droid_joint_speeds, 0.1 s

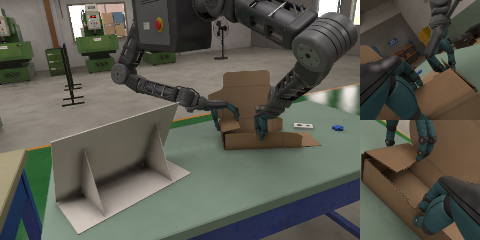R joints 2 72 -59 122 51 -23 -21, 253 -212 57, 0 0 -100, 38 92 0, 0, tips 16 40 123, 20 52 125, 5 50 123, -12 48 122. L joints -29 23 -58 114 -74 -29 69, 205 -76 95, 41 -29 -86, -71 49 -51, 75, tips 15 10 124, 21 -80 125, 4 -80 125, -12 -82 121. Torso joints 506. Base. Camera -525 -903 521, 47 81 -35, 85 -52 -7

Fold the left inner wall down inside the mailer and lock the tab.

[0.00, -0.01, 0.00, 0.00, 0.00, 0.00, 0.00, 1.00, 0.000, 0.000, 0.000, 0.000, 0.000, 0.000, 0.000, 0.000, 0.000, 0.000, 0.000, 0.000, -0.01, 0.02, 0.01, 0.00, -0.02, 0.01, 0.03, 0.44, 0.005, -0.129, 0.008, 0.000, 0.071, -0.005, 0.000, 0.036, -0.005, 0.000, 0.000, 0.000, 0.000, 0.000, 0.000, 0.00]
